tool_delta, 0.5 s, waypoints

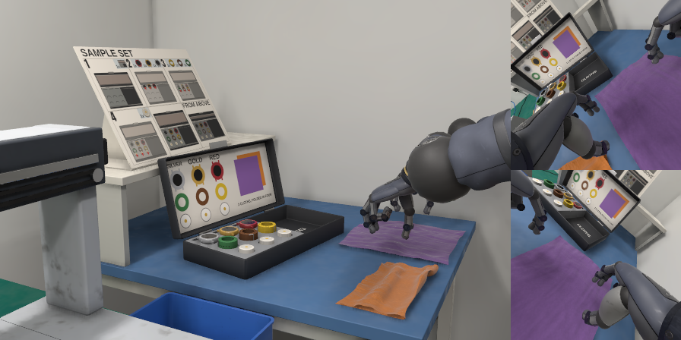R 396 366 1308, -4 100 -6, -93 -2 37, 56, tips 15 11 124, 24 82 125, 6 82 125, -10 40 67, -21 39 59. L 295 367 1131, 3 100 6, 79 1 -61, 57, tips 15 -11 124, 24 -83 125, 6 -83 125, -10 -40 67, -21 -39 60. Base. Camera 432, 0 20 98, 100 0 0

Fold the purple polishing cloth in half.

R462500514500500500501t500500500i500500500m500500500r500500500l500500500 L535492518501500500499t500500500i500500500m500501500r500500500l500500500 B500500500
